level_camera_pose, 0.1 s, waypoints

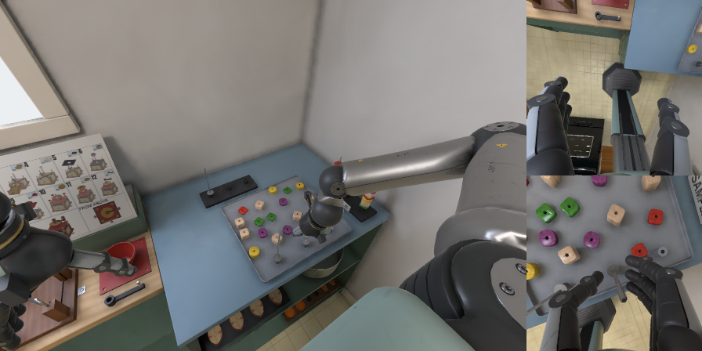R 150 633 428, -1 92 38, 97 -9 25, 31, tips 0 -25 145, 23 25 147, 0 24 147, -23 25 147. L -290 364 131, 0 100 0, 85 0 53, 126, tips 0 76 145, 23 -74 147, 0 -74 147, -23 -74 147. Base. Head -32 42. Camera 728, 0 67 74, 100 0 0
R537658357499592538597491525031t500500500i500500500m500500500r500500500 L427591283500600500585500553126t500500500i500500500m500500500r500500500 B500500500 E500500

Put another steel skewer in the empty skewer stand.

R538658357499593538597491525019t500508501m500495501 L428591283500600500585500553126 E503501
